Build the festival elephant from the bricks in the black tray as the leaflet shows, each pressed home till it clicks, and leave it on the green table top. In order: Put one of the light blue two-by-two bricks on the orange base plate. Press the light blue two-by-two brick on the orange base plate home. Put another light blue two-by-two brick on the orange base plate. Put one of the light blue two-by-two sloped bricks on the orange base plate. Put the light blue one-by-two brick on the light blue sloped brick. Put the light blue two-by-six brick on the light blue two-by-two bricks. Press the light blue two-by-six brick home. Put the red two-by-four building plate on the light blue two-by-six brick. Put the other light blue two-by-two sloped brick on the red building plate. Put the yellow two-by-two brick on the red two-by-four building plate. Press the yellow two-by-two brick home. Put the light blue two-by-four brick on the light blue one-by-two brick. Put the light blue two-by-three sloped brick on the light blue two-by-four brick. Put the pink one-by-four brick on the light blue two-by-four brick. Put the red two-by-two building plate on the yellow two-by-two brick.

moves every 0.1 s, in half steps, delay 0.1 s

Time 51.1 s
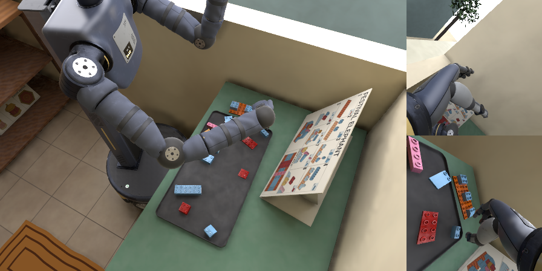C559 R548732406540591511474500597027t515518624i515576625m506544574r490540566l478539560e466686348 L546607428516501401401495484096t515512623i521394624m504394625r487393622l472396602e491683474

R498504476505466483500
R498504479506468484500
R499506483508472486500
R501508484507478490500
R500508489504486493500
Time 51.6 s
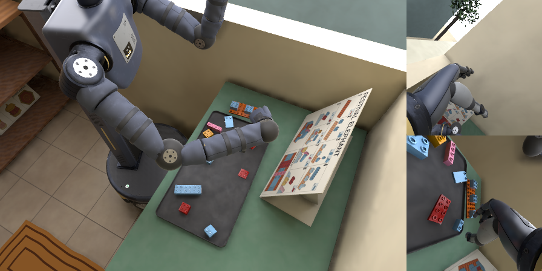C559 R548733401548583528449500586027t515518624i515576625m506544574r490540566l478539560e465687349 L546607428516501401401495484096t515512623i521394624m504394625r487393622l472396602e491683474

R500504494
R500502497500498500500
hold
hold
R501512501
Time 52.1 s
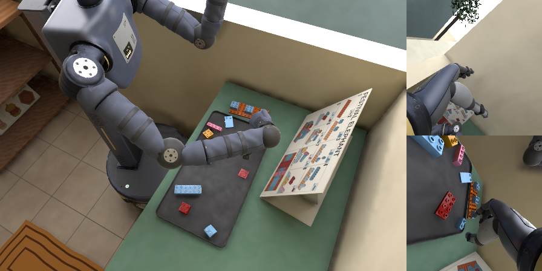C559 R548734400548582532445500583027t515518624i515576625m506544574r490540566l478539560e465687349 L546607428516501401401495484096t515512623i521394624m504394625r487393622l472396602e491683474

R501524501
R501532501
R500530500
R500526500
R500518500
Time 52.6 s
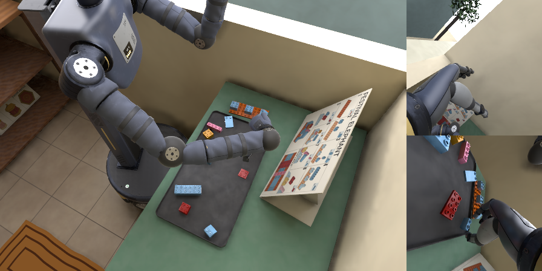C559 R548741401548582532445500583027t515518624i515576625m506544574r490540566l478539560e466689352 L546607428516501401401495484096t515512623i521394624m504394625r487393622l472396602e491683474

hold
hold
hold
Rt501503500i500496500
Rt501504500
Ri500496500
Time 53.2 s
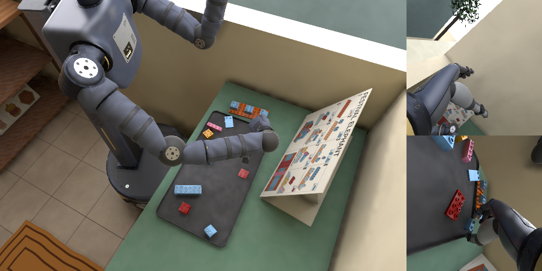C559 R548742400548582531445500583025t514518624i515573625m506543574r490540566l478539560e466689352 L546607428516501401401495484096t515512623i521394624m504394625r487393622l472396602e491683474

Rt501504500i500496500
Rt501504500i500496500
Ri500496500
Rt500503500i500496500
Rt500503500i500496500
Rt500500501i500498500
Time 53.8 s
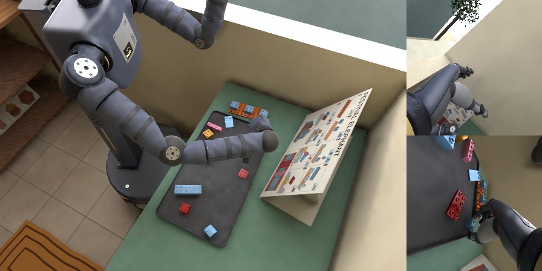C559 R548742401548582532445500583017t515524624i515569625m506543574r490540566l478539560e466689352 L546607428516501401401495484096t515512623i521394624m504394625r487393622l472396602e491683474

Rt501510498i501489497m500500499r500500499l501501499
Rt502522494i503478493m500500497r500500497l501500497
Rt504532488i505470487
R500498500t503530489i505471488m500500497r500500497l501500497
R500488500t503532488i505470487m500500497r500500497l501500497
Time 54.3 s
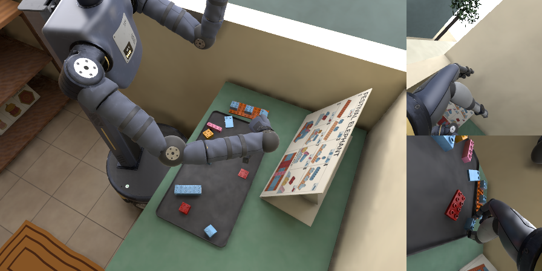C559 R548742401548582532445500583014t515526624i515566625m506544571r490540563l479539557e466689352 L546607428516501401401495484096t515512623i521394624m504394625r487393622l472396602e491683474

R500474500500504500500m500500497
R500468508500514500500m500500497r500500497l500500498
R498470517500524500500i503469487m500500497r500500497l500500498e482498470
R498476526500532500500e478502471
R499480531500536500500t506531488m500500497r499501498l500501498
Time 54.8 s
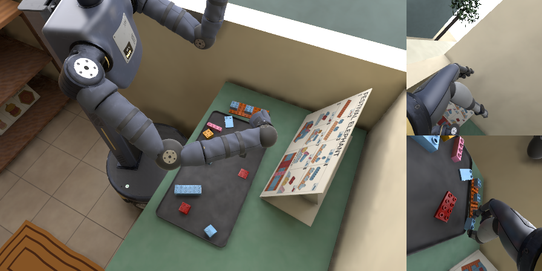C559 R548736403551582525456501590014t513526624i518566625m506544567r491540559l479539553e462689347 L546607428516501401401495484096t515512623i521394624m504394625r487393622l472396602e491683474

R497486536500538500500
R499488537500538500500
R499492537500538500500m500501498r500501499l500501499
R499494537501538499500
R499494540501540499500
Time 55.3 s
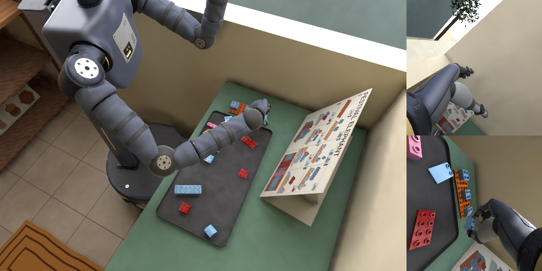C559 R548733411557582505489501599014t515527624i517566625m506544563r490541557l479541552e459691344 L546607428516501401401495484096t515512623i521394624m504394625r487393622l472396602e491683474

R499494540501540499500r500502499l500501499
R499498540501538501500
R500500538501538501500
R502500537500536500500
R501502531499532499500
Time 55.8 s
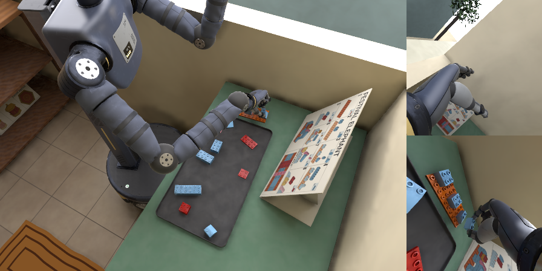C559 R548732421555582486524500597014t515527624i517566625m506545563r490543556l478542551e459696352 L546607428516501401401495484096t515512623i521394624m504394625r487393622l472396602e491683474

R501512523499522499500t506531488
R501516514501512499500
R499512507500506500500
hold
hold
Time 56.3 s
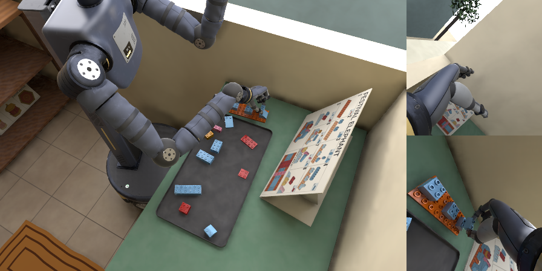C559 R548734425553582478538500592014t517526624i517566625m506545563r490543556l478542551e459700357 L546607428516501401401495484096t515512623i521394624m504394625r487393622l472396602e491683474

hold
R501502499500498497500
R503504500498498496500
R501508499497498497500
R500508500
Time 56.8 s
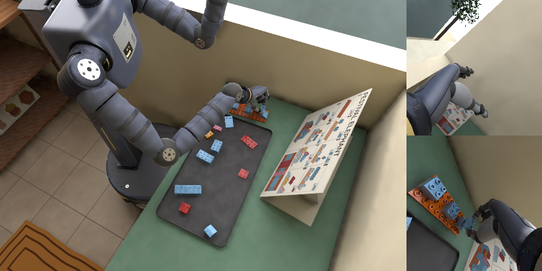C559 R548735425554581478537500593014t517526624i517566625m506545563r490543556l478542551e459700357 L546607428516501401401495484096t515512623i521394624m504394625r487393622l472396602e491683474

R500508500
R500506500
hold
hold
R500506500
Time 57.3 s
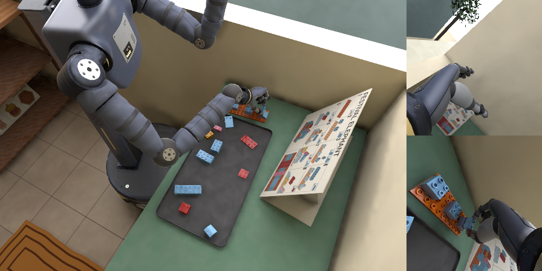C559 R548736425555581478537501593014t517526624i517566625m506545563r490543556l478542551e459700357 L546607428516501401401495484096t515512623i521394624m504394625r487393622l472396602e491683474

R500508500
R500510500
R501514499500500500500
R503516500
R503514500
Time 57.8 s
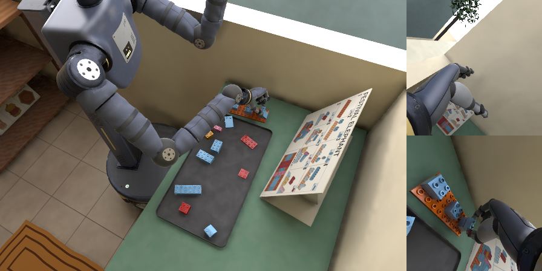C559 R548737425555580478537500593014t517526624i517566625m506545563r490543556l478542551e458701358 L546606428516501401401495484096t515512623i521394624m504394625r487393622l472396602e491683474

hold
hold
hold
R501506499t502516495i501484495
R499500499t500501500i500500501
R499498499t500498500i500501500
